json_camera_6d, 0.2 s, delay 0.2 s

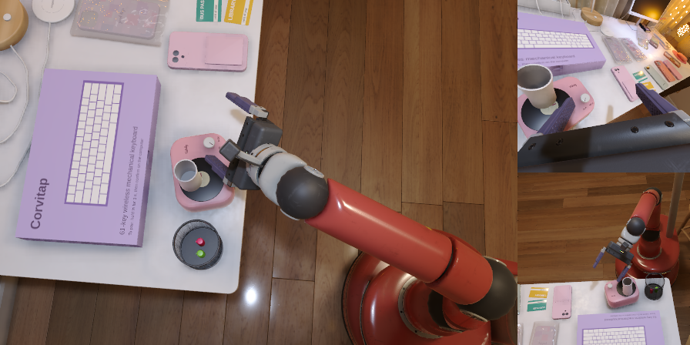R -63 -75 910, -57 -47 68, 34 -88 -33, 110. Camera 996, 1 -24 -97
{"arm": {"position": [-0.063, -0.075, 0.910], "rotation": [-0.753, -0.039, -0.657, 0.336, -0.881, -0.333], "gripper": 0.110}}

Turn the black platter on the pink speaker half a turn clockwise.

{"arm": {"position": [-0.063, -0.065, 0.931], "rotation": [-0.754, -0.038, -0.656, 0.336, -0.881, -0.335], "gripper": 0.110}}
